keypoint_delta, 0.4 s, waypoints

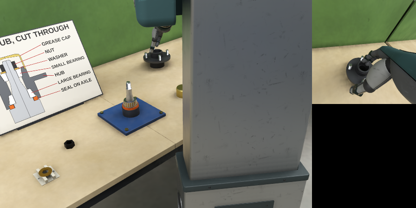R -33 489 1339, -34 94 7, 19 0 98, 74, tips 15 3 125, 24 92 125, 7 91 125. Base. Camera 599, -2 50 87, 100 5 0

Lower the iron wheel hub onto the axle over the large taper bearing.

R518504547481496506500497511i500501500m500500500 B500500500
